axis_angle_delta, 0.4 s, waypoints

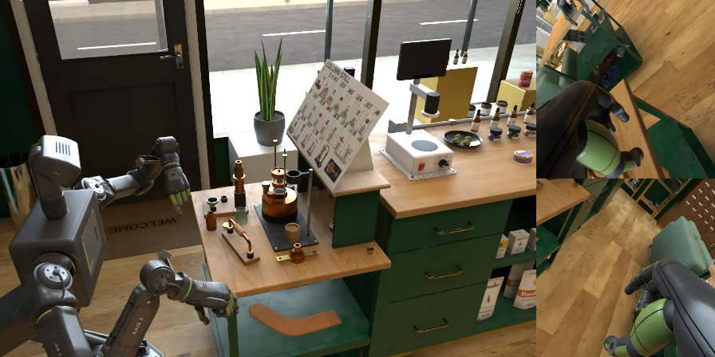R 477 -312 185, 17 3 -98, 97 18 17, 40, tips 15 9 124, 15 85 125, 6 43 74, -10 40 66, -22 40 60. L 336 234 158, 15 -6 -99, -17 98 -9, 23, tips 15 -20 124, 15 -74 126, 6 -44 74, -10 -40 66, -21 -39 60. Base. Camera 515 -1168 1074, 9 86 -50, 99 -10 -1

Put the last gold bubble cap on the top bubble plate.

right position: 0.0 0.0 0.0; gripper: 4.1; thumb: 0.0 -0.1 0.0; index: 0.0 0.0 0.0; middle: 0.0 0.0 0.0; ring: 0.0 0.0 0.0; little: 0.0 0.0 0.0
left position: 0.0 0.0 0.0; gripper: 2.3; thumb: 0.0 0.0 0.0; index: 0.0 0.0 0.0; middle: -0.1 0.0 0.0; ring: -0.1 0.0 0.0; little: 0.0 0.0 0.1
base: 2.9 -9.8 5.7
